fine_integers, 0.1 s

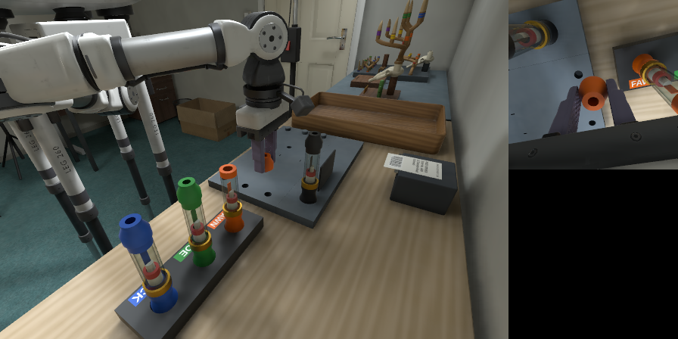R 715 30 136, 0 0 -100, 4 -100 0, 33. Camera 947 -325 387, -50 68 -54, 82 57 -4
71546,2985,13636,-31398,-554,2,3310

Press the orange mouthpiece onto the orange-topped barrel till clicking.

71962,-606,17436,-31384,-554,137,2126
